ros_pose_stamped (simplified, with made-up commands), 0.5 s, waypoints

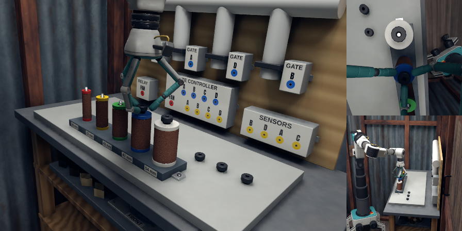R 350 -413 973, 0 0 -100, -45 89 0, 32, tips 0 -23 167, 19 11 167, -19 11 167. Base. Camera -221 -640 1196, 91 24 -32, 28 -96 7
pose: {position: {x: 0.3505, y: -0.4128, z: 0.9728}, orientation: {x: 0.230, y: -0.973, z: 0.000, w: 0.000}}
gripper: {position: 0.0321}
thumb: {thumb_x: 0.0000, thumb_y: -0.0226, thumb_z: 0.1674}
index: {index_x: 0.0193, index_y: 0.0112, index_z: 0.1669}
middle: {middle_x: -0.0193, middle_y: 0.0111, middle_z: 0.1670}
base: {forward: 0.0000, left: 0.0000, turn_left: 0.000}

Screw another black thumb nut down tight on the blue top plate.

pose: {position: {x: 0.3507, y: -0.4131, z: 0.9731}, orientation: {x: 0.772, y: -0.636, z: 0.000, w: -0.002}}
gripper: {position: 0.0323}
thumb: {thumb_x: 0.0000, thumb_y: -0.0221, thumb_z: 0.1666}
index: {index_x: 0.0187, index_y: 0.0108, index_z: 0.1668}
middle: {middle_x: -0.0192, middle_y: 0.0108, middle_z: 0.1669}
base: {forward: -0.0001, left: 0.0000, turn_left: 0.000}
